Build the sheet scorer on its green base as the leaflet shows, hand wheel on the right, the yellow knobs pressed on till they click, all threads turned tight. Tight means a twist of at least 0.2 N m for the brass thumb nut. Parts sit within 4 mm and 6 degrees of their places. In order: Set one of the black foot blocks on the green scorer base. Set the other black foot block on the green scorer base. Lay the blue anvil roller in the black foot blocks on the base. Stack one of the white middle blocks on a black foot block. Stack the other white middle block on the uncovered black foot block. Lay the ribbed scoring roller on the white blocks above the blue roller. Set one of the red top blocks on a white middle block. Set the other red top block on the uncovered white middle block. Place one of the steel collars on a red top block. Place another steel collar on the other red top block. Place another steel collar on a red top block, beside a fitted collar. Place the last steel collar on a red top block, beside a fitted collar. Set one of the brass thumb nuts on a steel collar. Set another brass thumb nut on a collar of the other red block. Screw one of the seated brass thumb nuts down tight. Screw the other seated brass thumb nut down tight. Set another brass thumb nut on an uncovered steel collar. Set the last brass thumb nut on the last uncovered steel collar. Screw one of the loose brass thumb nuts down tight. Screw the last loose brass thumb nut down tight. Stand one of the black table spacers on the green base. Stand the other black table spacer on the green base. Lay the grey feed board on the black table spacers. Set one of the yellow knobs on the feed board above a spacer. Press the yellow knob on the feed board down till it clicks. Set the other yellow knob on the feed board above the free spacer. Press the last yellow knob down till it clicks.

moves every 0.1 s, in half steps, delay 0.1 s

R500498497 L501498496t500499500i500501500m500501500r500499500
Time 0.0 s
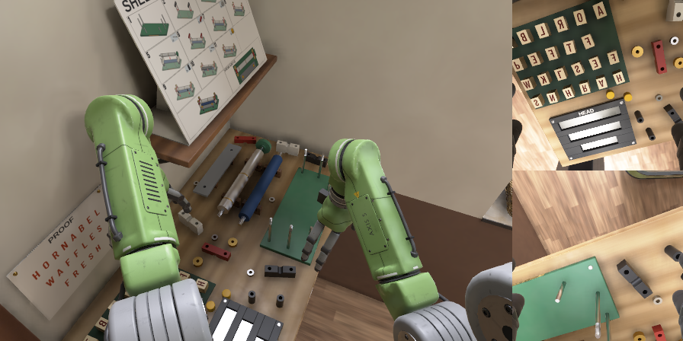C545 R545672367500600500433500426126t518426647i518574647m482574647r482426647e568633297 L450644356500600500567500574126t518574647i518426647m482426647r482574647e477596285

R491498492t500506500i500494500m500494500r500506500 L504504479500484500500t500494500i500506500m500506500r500494500
R477496486t500512500i500489500m500489500r500511500 L509512453501456501500t500488500i500512500m500512500r500488500
R461496480499500499500i500489500m500489500r500511500 L513520432501434501500t500488500i500512500m500512500r500488500
R451494476t500504500i500499500m500499500r500501500 L516522419501422501500t500494501i500508502m500508502r500492502
R446494473499498499500t500513503i500478503m500478503r500522503 L516524413501414501500t500478503i500534502m500534502r500466502
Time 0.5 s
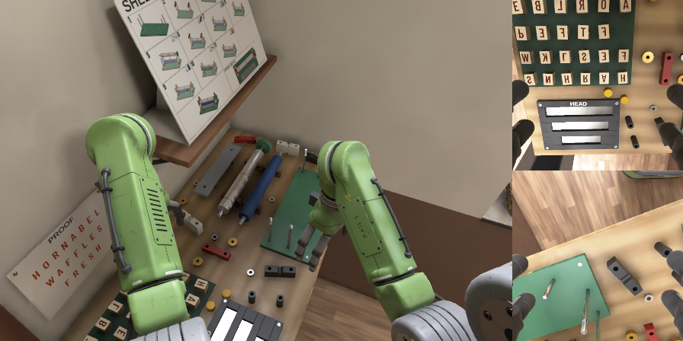C545 R539672364501600499432500426109t518437647i518563647m482563647r482437647e567633297 L453647346499600501537499593108t518562647i518438647m482438647r482562647e479606278

R444494472497498497500t500497500i500498500m500498500r500502500 L516526413500412500500t500502500i500501500m500501500r500499500
R444496472t500500499 L516528413501414499500t500503499i500497498m500497498r500503498
R444496474499500499500t500498498i500506498m500506498r500494498 L515528415501414499500t500503498i500498498m500498498r500502498
R446496473497498497500t500520501i500472499m500472499r500528499 L515526415500412500500t500502498i500492498m500492498r500508498
R444494472t500501500i500501499m500501499r500499499 L516526413500412500500
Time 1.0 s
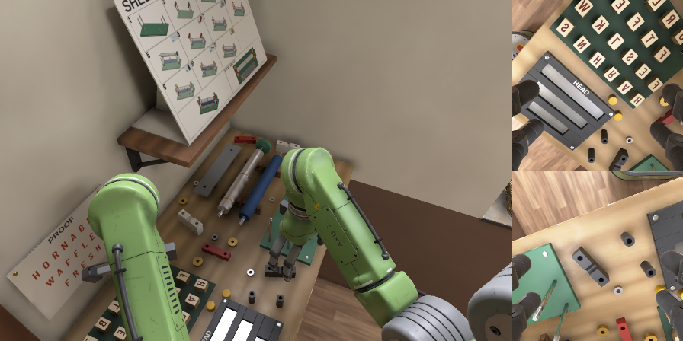C545 R524671357504600497433500425103t518440647i518559647m482559647r482441647e564632297 L457654323497600503457496590095t518558648i518447648m482447648r482553648e486622258

R444494472499500499500t500497499 L518526415501414499500
R444496472499500499500 L518526415501414499500
R443496473499498499500 L516528413501414499500e526518420
R444496474499498499500 L515528415504414498500e528522422
R444494474497500500500 L516528416504412498500
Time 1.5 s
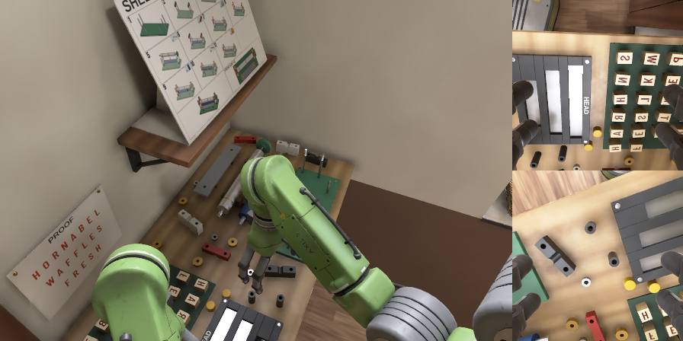C545 R509670349507600496434501425103t518440647i518559647m482559647r482441647e557630300 L463661300495600503405494530104t518560646i518440647m482440647r482560647e494629236

R446494473497500500500 L518528415503412497500
R444494474499498499500 L518526415503414497500
R447496474499498499500 L518528415504414498500
R451496476497500500500 L516530416504414498500e536520424
R456494477497500500500 L515528418506416497500e538510426
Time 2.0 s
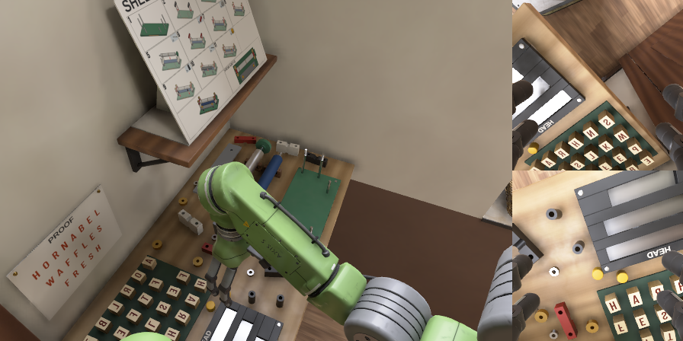C545 R494669342509599494435501424103t518440646i518560647m482560647r482440647e549627302 L468669278493600505413496451104t518560646i518440647m482440647r482560647e503638215

R464496482 L515522429506428497500
R474496486500500500500 L514518444503444497500
R484498493 L508512466500464500500
R494500497 L504506484
L503500497499498499500
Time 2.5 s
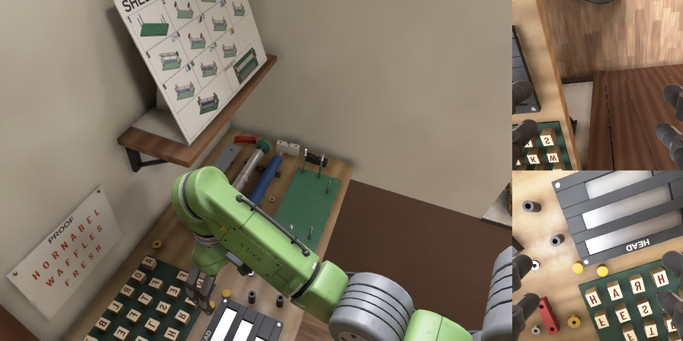C545 R486669339510599493435501424103t518440646i518560647m482560647r482440647e543626303 L470673263492600505450500414104t518560646i518440647m482440647r482560647e512643201

hold
hold
hold
hold
R504496498 L503500497
hold
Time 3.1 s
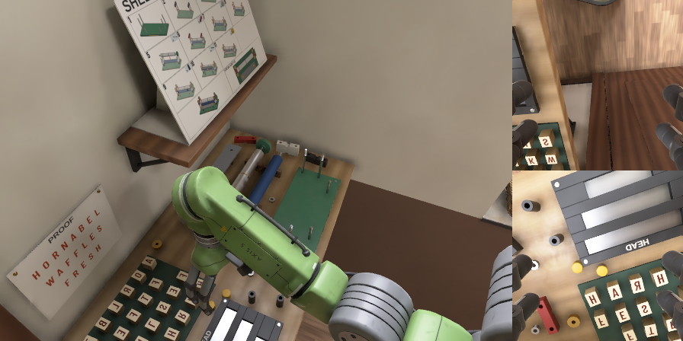C545 R486669339509599493435500424103t518440646i518560647m482560647r482440647e543626303 L471673263493600504450500414104t518560646i518440647m482440647r482560647e512642201

hold
R501500499
B500498500
B502493501
B504486502
B506479503
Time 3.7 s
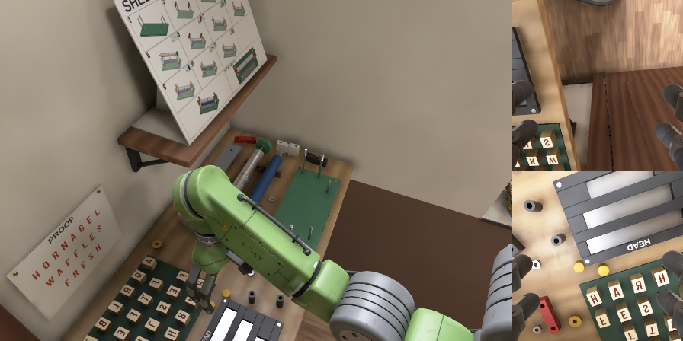C545 R486668339509599493435501424103t518440646i518560647m482560647r482440647e544626304 L471674264493600505450500414104t518560646i518440647m482440647r482560647e513643201

B507472504
B509466505
B511460506
B512455507
B513451508
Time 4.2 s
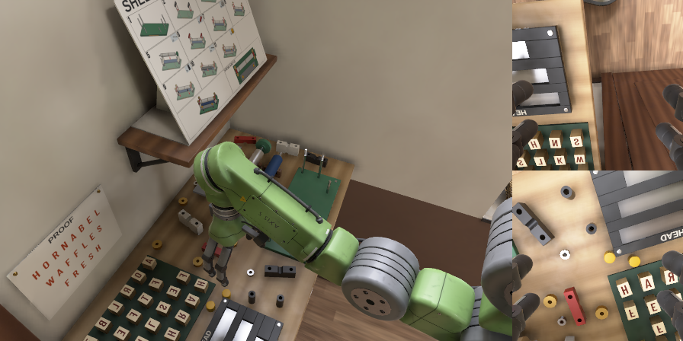C545 R493668355509599493436500423103t518440646i518560647m482560647r482440647e550626319 L480673280493600504451500413104t518560646i518440647m482440647r482560647e521643216

B514447508
B516442509
B517438509
B517437510
B517435510
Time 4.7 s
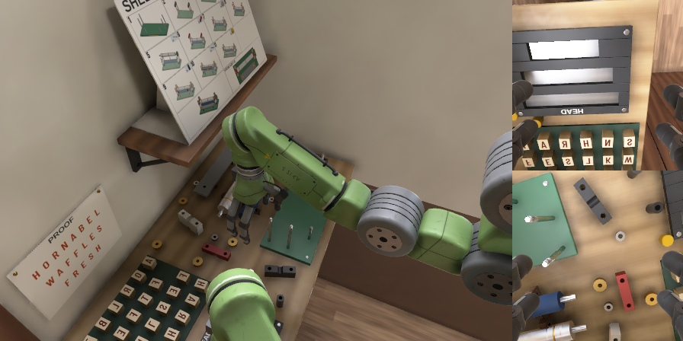C545 R504668382510599493439500421103t518440646i518560647m482560647r482440647e561626347 L493674306492600504454500411104t518560646i518440647m482440647r482560647e536643243

B518434510
B518434510
B518435510
B518436510
B517437509
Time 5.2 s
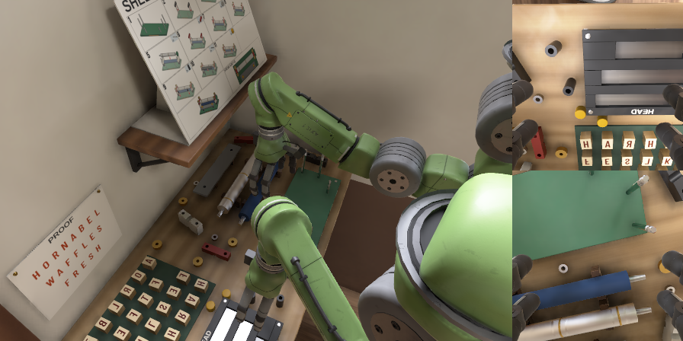C545 R515668414510599493442500418103t518440646i518560647m482560647r482440647e574626381 L507673337492600504458500409104t518560646i518440647m482440647r482560647e552643275

B516440509
B515444509
B514448508
B513452507
B511458506
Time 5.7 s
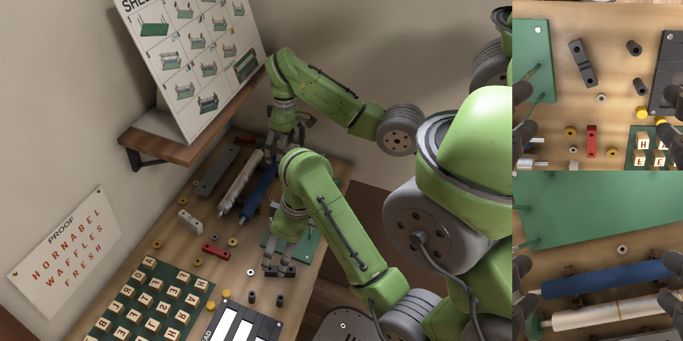C545 R524668442510599494445500417103t518440646i518560647m482560647r482440647e584626411 L519673365492600503461500408104t518560646i518440647m482440647r482560647e566643305

B510463505
B508469505
B507476504
B505482503
B503489502
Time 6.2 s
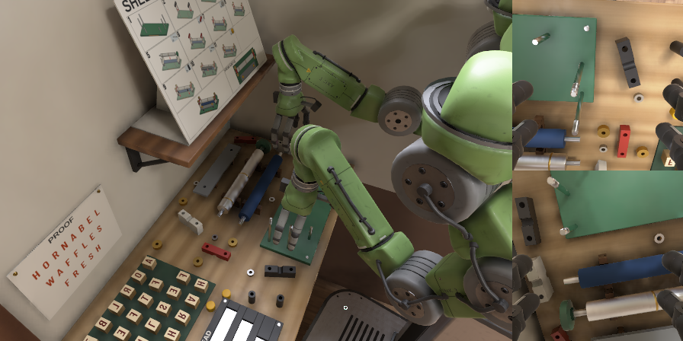C545 R528668458510599494446500416103t518440646i518560647m482560647r482440647e590626429 L524673381492600503462500407104t518560646i518440647m482440647r482560647e574643323

hold
hold
hold
hold
hold
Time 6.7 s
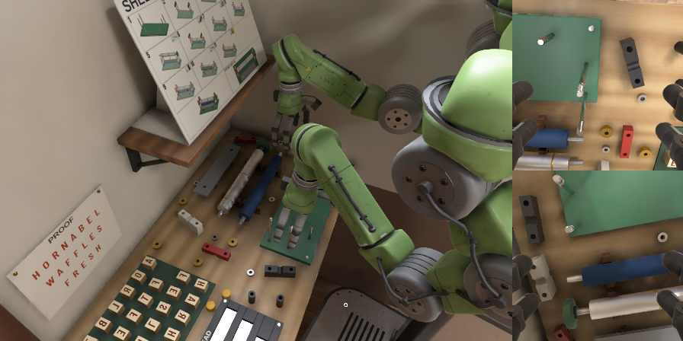C545 R528668458510599494447500415103t518440646i518560647m482560647r482440647e590626432 L525674381492600503463500407104t518560646i518440647m482440647r482560647e575643326

hold
hold
R503508500e500510500 L503508500e500510500
R503524497e500526500 L503526497e500526500
R501540496e500542500 L501540496e500540500
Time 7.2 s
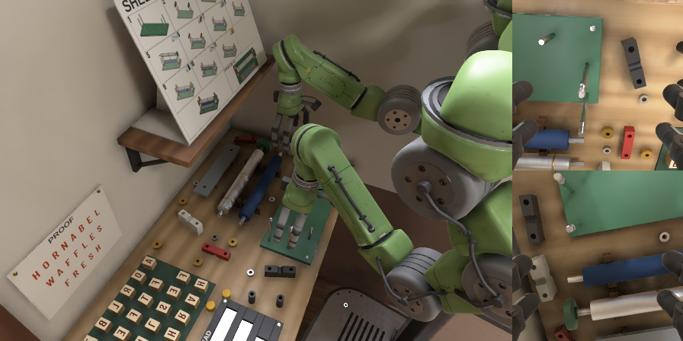C545 R529670459510599494447500415103t518440646i518560647m482560647r482440647e590626432 L525675382492600503463500407104t518560646i518440647m482440647r482560647e575643326

R500546497e500548500 L501546499e500548500
R500548500e499548501 L501548501e500548500
R501540501e500542500 L501542501e500542500
R503526500e500530500 L501528499e500530500
hold
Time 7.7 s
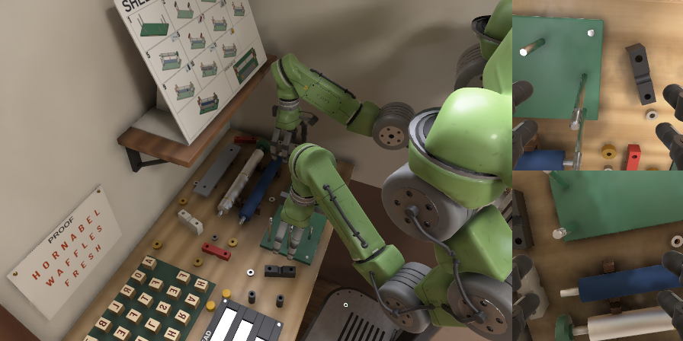C545 R528682459510599494447500415103t518440646i518560647m482560647r482440647e590639432 L525688382492600503463500407104t518560646i518440647m482440647r482560647e575655326

hold
hold
hold
hold
R478490509504500507500 L510502521501500501500
R457480517509500514500e479502508 L519502541
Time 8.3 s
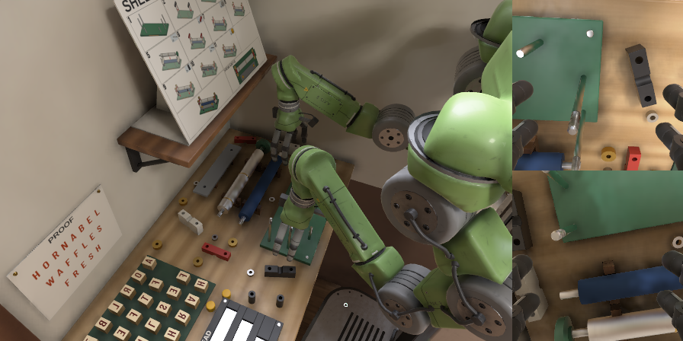C545 R529683459510599494447500415103t518440646i518560647m482560647r482440647e590640432 L525688382492600503463500407104t518560646i518440647m482440647r482560647e575657326

R458472518509500514500 L521500542
R473470513506500511500 L518496534499500499500
R489478506504500507500 L513496518
hold
Le503496494
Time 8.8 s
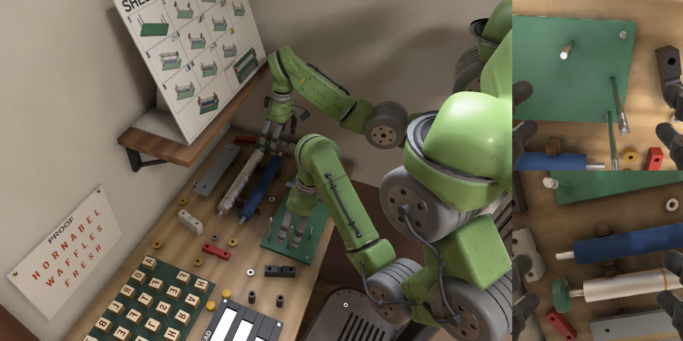C545 R519677463500600500447500415103t518440646i518560647m482560647r482440647e586639433 L528688391492600503463499407104t518560646i518440647m482440647r482560647e570657329

hold
hold
hold
hold
B496502502
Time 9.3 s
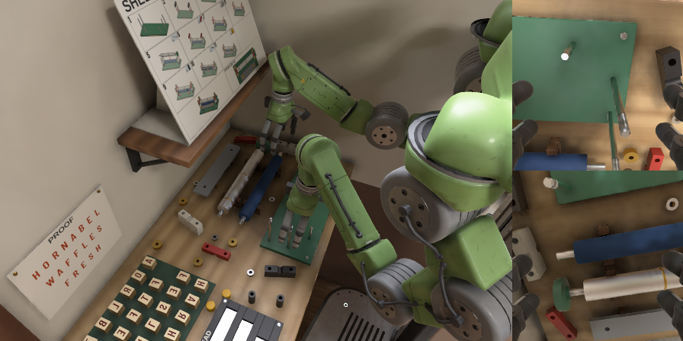C545 R519677462500600500447500415103t518440646i518560647m482560647r482440647e586640433 L529688391492600503463500407104t518560646i518440647m482440647r482560647e570657329

B485506508
B470511516
B458515522
R508490486 B452517525
B455516524
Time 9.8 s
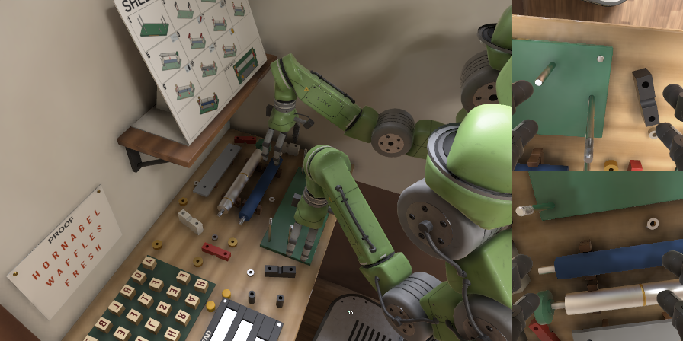C545 R522677450500600500450500413103t518440646i518560647m482560647r482440647e591639422 L534688379492600502467499406104t518560646i518440647m482440647r482560647e580657317

B464513519
B480507511
hold
hold
hold
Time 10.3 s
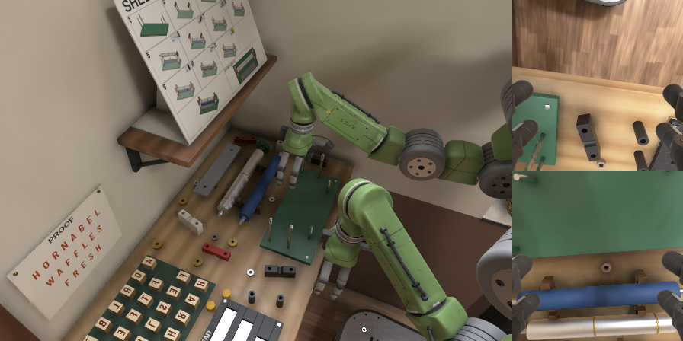C545 R529676429500600501455501411103t518440646i518560647m482560647r482440647e597640408 L545688358491600503472500404104t518560646i518440647m482440647r482560647e592657303

hold
hold
hold
hold
hold
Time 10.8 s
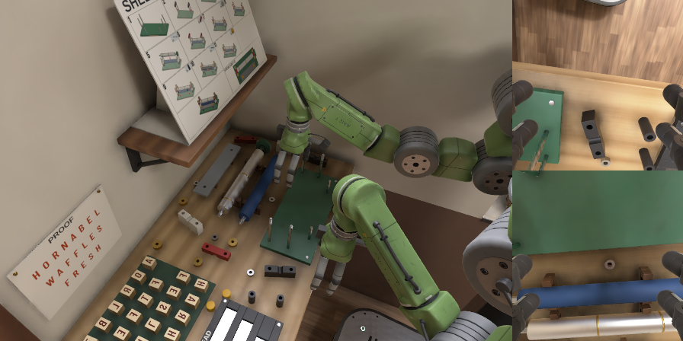C545 R528676430500600500455500411103t518440646i518560647m482560647r482440647e597640408 L544688360492600502472500404104t518560646i518440647m482440647r482560647e592657303

hold
hold
R512498520 L494502500500498500500t500492500i500505500m500505500r500495500
R523498536501500501500e514494511 L486506500500496500500t500486500i500510500m500510500r500490500
R525498540e513492512 L476510505501494499500t500486500i500512500m500512500r500488500e490502516
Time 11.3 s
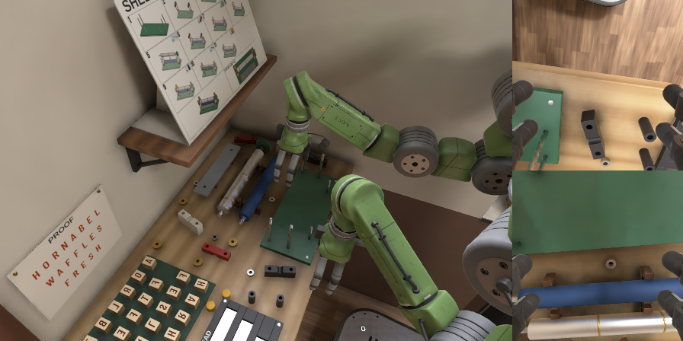C545 R528677432500600500455500411103t518440646i518560647m482560647r482440647e597639409 L543688360492600502473500404102t518559646i518441647m482441647r482559647e592657303

R518498534500500500500e506492511 L469512509501494499500t500492500i500512500m500512500r500488500
R509500520 L462514511501492499500i500512500m500512500r500488500
R502500507 L459516508501490499500t500499500i500512500m500512500r500488500
L458516504501488496500t500496500i500512500m500512500r500488500
L460514504501488496500t500493500i500512500m500512500r500488500
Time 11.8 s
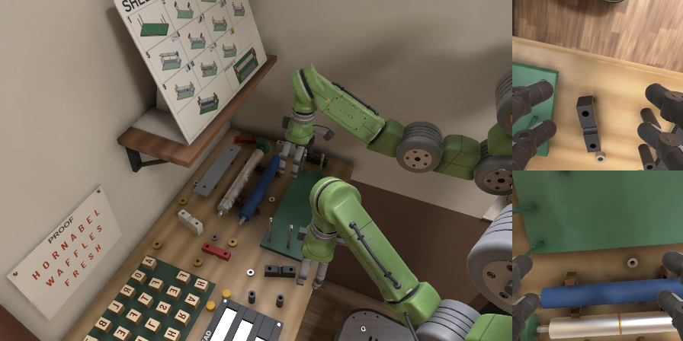C545 R532677440500600500455500411103t518440646i518560647m482560647r482440647e599638411 L534692362494600502480501402071t518545646i518458647m482458647r482542647e587659309

L462512508501488496500t500492500i500512500m500512500r500488500
L462510511500488497500t500489500i500511500m500511500r500489500
R503498500 L466510515500488497500t500488500i500505500m500505500r500495500
L472508518499490499500t500488500i500504500m500504500r500496500
L478506518497492497500t500498500i500506499m500506499r500494499
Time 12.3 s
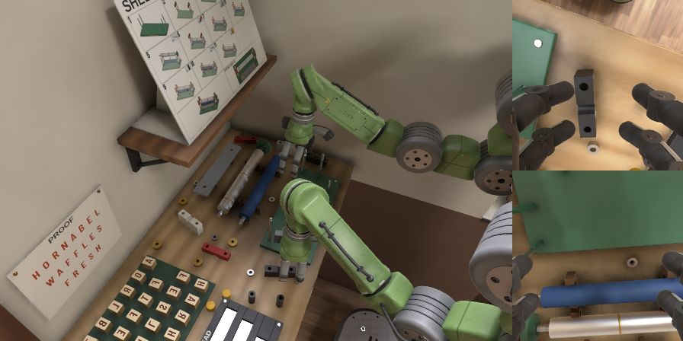C545 R532677440500600500455500411103t518440646i518560647m482560647r482440647e599638411 L523696365499600502491502400043t518533646i518474647m482474647r482526647e579660316

L483504517497492497500t500492498i500517495m500517495r500483495
L490506513t500499500i500501500m500501500r500499500
L495506509499498501500t500490498i500509497m500509497r500491497
Lt500500501i500491502m500491502r500509502
hold
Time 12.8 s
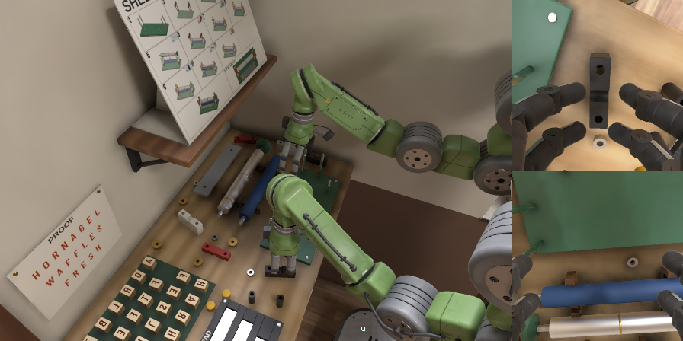C545 R532677440500600500455500411103t518440646i518560647m482560647r482440647e599638411 L518698369500600500497500400026t518524646i518482645m482482645r482518645e573660321

Li500492502m500492502r500508502
hold
L501502499
L501516496
L503532494503498500500e507512493
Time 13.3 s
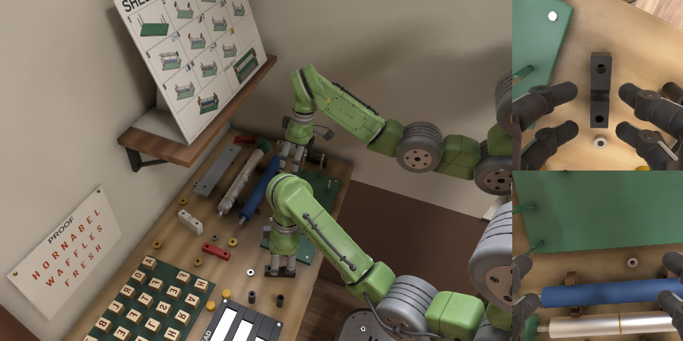C545 R532677440500600500455500411103t518440646i518560647m482560647r482440647e599638411 L518698369500600499497499400032t518524646i518476646m482476646r482524646e573660321

L504538496
L503536497t500498500i500502500m500502500r500498500
L500522500t500492500i500508500m500508500r500492500
L501510499t500493500i500506500m500506500r500494500
Lt500494498i500509497m500509497r500491497
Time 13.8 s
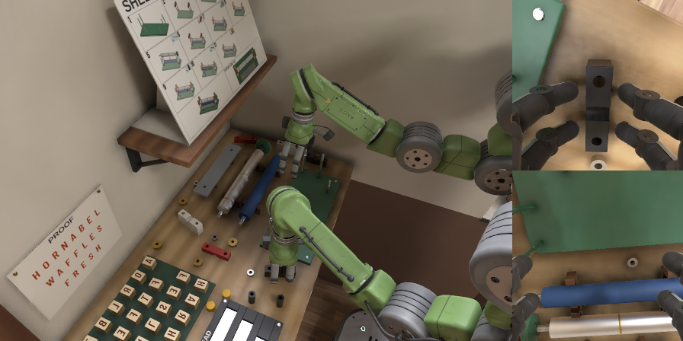C545 R532677440500600500455500411103t518440646i518560647m482560647r482440647e599638411 L518707369500600501498501400028t518522646i518478646m482478646r482522646e575664320

Lt500499500i500501500m500501500r500499500
Lt500496501i500504501m500504501r500496501
Lt500495498i500507498m500507498r500493498
L501496499t500486494i500520491m500520491r500480491
L501494499t500479489i500531483m500530483r500470483
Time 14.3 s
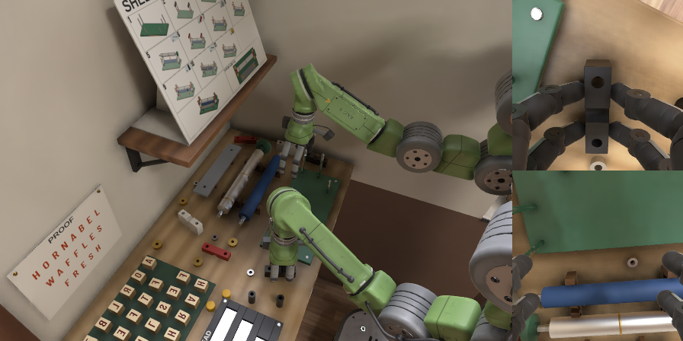C545 R532677440500600500455500411103t518440646i518560647m482560647r482440647e599638411 L519707368500600501498501400017t518516647i518483647m482483647r482517647e575664319

L500484500t500480490i500529485m500529485r500471485
L503478500
L503484500m500527486r500472486
hold
hold
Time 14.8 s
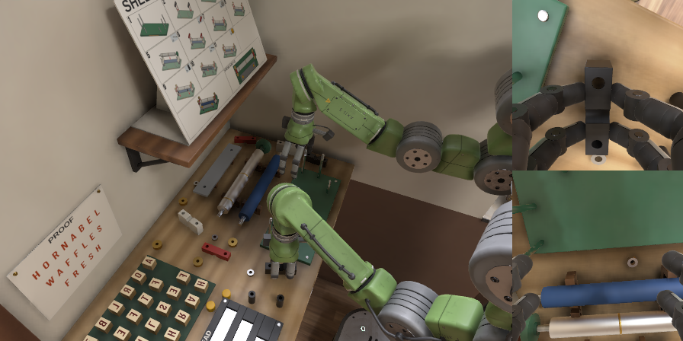C545 R532677440500600500455500411103t518440646i518560647m482560647r482440647e599638411 L519704369500600501498501400014t518515645i518485645m482485645r482515645e575663320

hold
L493470499503506500500
L486440500506512497500
L479426513508518497500
L475424529508522500500
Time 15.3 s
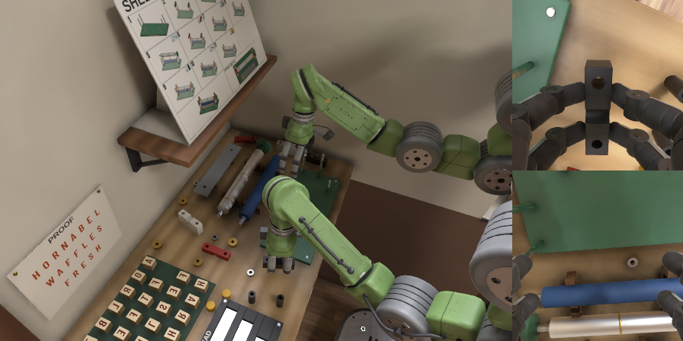C545 R532677440500600500455500411103t518440646i518560647m482560647r482440647e599638411 L516696369501600504492504400014t518515645i518485645m482485645r482515645e573659321

L480424544506526503500
L490430554503530503500
L511444561497528503500
L530460562493524504500
L534478549492518503500
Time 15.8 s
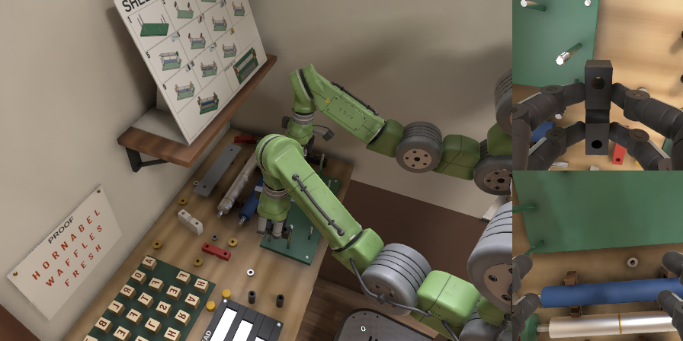C545 R531677440500600500455500411103t518440646i518560647m482560647r482440647e599638411 L514678383501600505467505406014t518515645i518485645m482485645r482515645e565646329

L528494532493512502500
L516500515496506502500
hold
hold
hold
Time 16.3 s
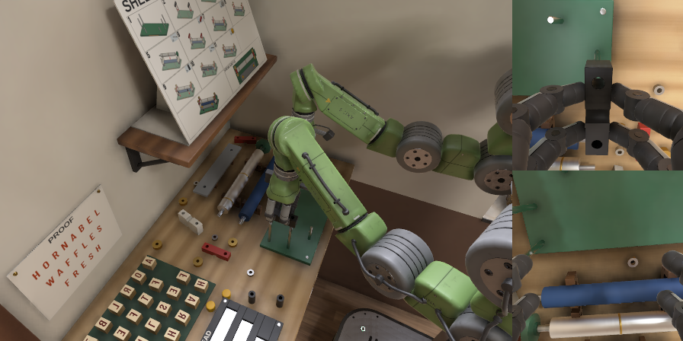C545 R532677440500600500455500411103t518440646i518560647m482560647r482440647e599638411 L518677389500600500460500409014t518515645i518485645m482485645r482515645e566642335

hold
L501502499501498499500
L503506500501498496500
L501506499
L503506497
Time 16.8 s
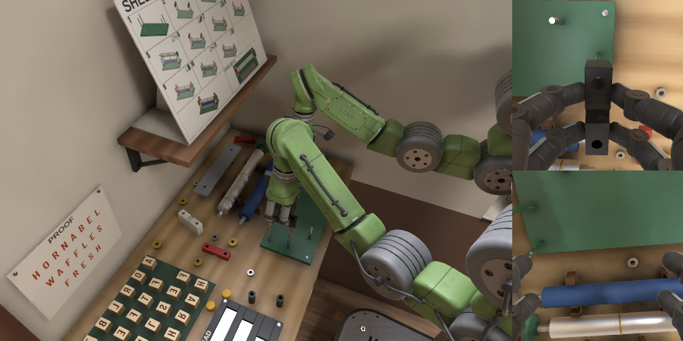C545 R532677440500600500455500411103t518440646i518560647m482560647r482440647e599638411 L518678389502600500460501408014t518515645i518485645m482485645r482515645e565642334

L503506497
L501504499
L501504499
L501506499
L501504499
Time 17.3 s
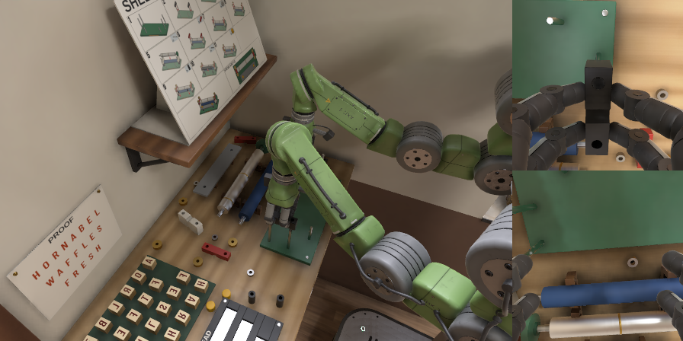C545 R532677440500600500455500411103t518440646i518560647m482560647r482440647e599638411 L518680389502600500460501408014t518515645i518485645m482485645r482515645e565644334

hold
hold
L503530497
L503564497e507534493
Re499498501 L501580499e508536491
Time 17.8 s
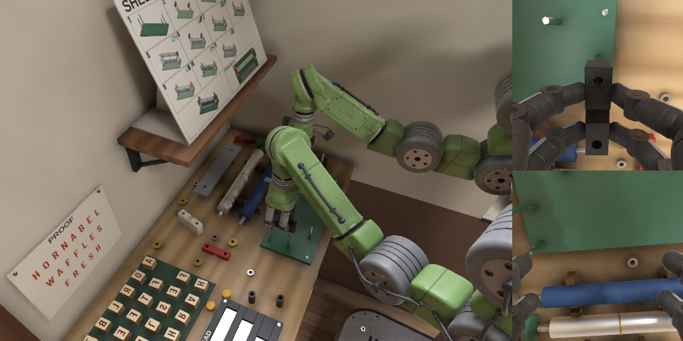C545 R532677440500600500455500411103t518440646i518560647m482560647r482440647e599638411 L518685389501600500460501408014t518515645i518485645m482485645r482515645e565646334

L501588499
L501576499
L501558499t500485493i500522490m500521490r500478490
L501532499t500495498i500508497m500508497r500492497
L501510499t500501500i500499500m500499500r500501500
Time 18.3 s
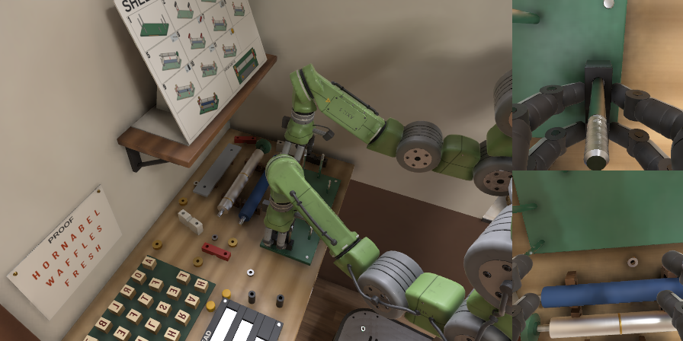C545 R532677440500600500455500411103t518440646i518560647m482560647r482440647e599638411 L518704389502600500460501408014t518515645i518485645m482485645r482515645e567656332

Lt500501500i500499500m500499500r500501500
Lt500502500i500499500m500499500r500502500
Lt500502500i500498500m500498500r500502500
Lt500503500i500498500m500498500r500502500
R503500503t500506500i500497500m500497500r500503500 L501494499t500502500
R508502524506500503500t500512500i500492500m500492500r500508500 L501468499t500502500i500498500m500498500r500502500
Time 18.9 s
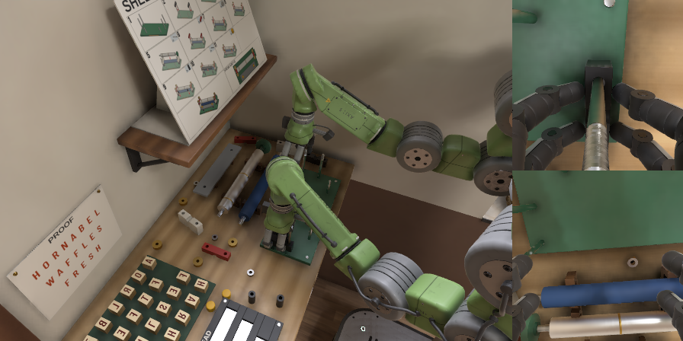C545 R532677440500600500455500411103t518440646i518560647m482560647r482440647e599638411 L518705389502600500460501408022t518519646i518481646m482482645r482519646e567657332

R514506549510502507500t500514500i500488500m500488500r500512500 L501440499t500502501i500497501m500497501r500503501
R530508562513502510500t500509500i500488500m500488500r500512500 L503424500
R545508560513502510500i500488500m500488500r500512500 L503418500t500502501
R562504545512498508500t500502500i500488500m500488500r500512500e521518501 L494420503500502503500m500498500e492438509
R576498531507496507500t500503500i500488500m500488500r500512500e523516497 L480430509502502507500t500503500i500497500m500497500r500503500e488444513
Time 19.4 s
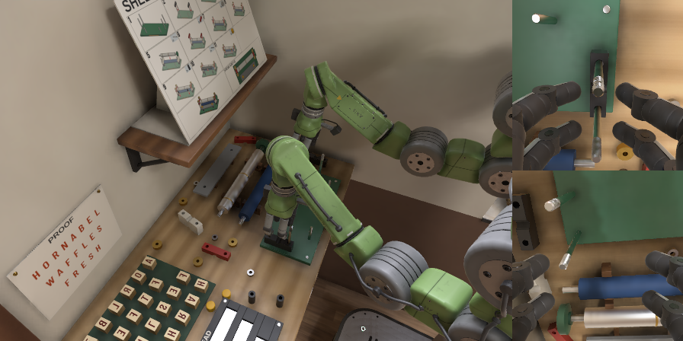C545 R538679454493599509454505411074t518454647i518545647m482545647r482455647e605643412 L518687389501600501460501408027t518522647i518479647m482479646r482521647e566649333

R580494524504494507500t500506500i500488500m500488500r500512500 L454462519505504513500
R578496525504490507500t500508500i500488500m500488500r500512500e558506480 L427496530507506515500
R565506537503492506500t500511500i500488500m500488500r500512500e544500486 L412514532509506520500e476512519
R548524546503494503500t500512500i500488500m500488500r500512500 L409524529509506525500
R527542545503500500500t500512500i500495500m500495500r500505500e509508503 L409532526509508528500e475538515
